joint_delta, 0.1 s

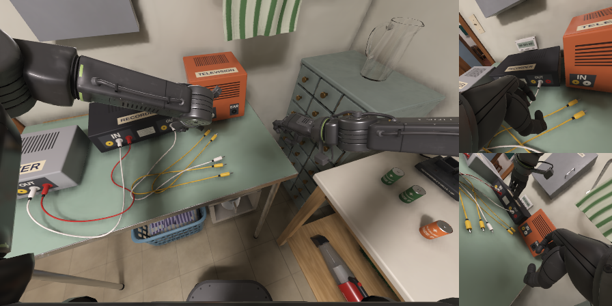R joints 121 59 -140 120 20 -10 69, 521 -161 138, 36 20 -91, 59 70 39, 13, tips 15 21 91, 14 58 91, 5 37 62, -8 34 55, -18 33 50. L joints 114 23 -124 106 66 -80 154, 567 115 139, 32 -18 -93, -49 -87 0, 12, tips 14 -22 90, 15 -57 91, 5 -37 63, -9 -34 56, -18 -33 50. Torso joints 741. Base. Head 0 50. Camera 129 0 528, 64 0 -77, 0 -100 0

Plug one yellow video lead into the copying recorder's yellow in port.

Rt500500500i500500500m500500500r500500499l500500499 L492490489483496515501501t500500500i500500500m500500500r500499500l500499500 B500500500 E500500
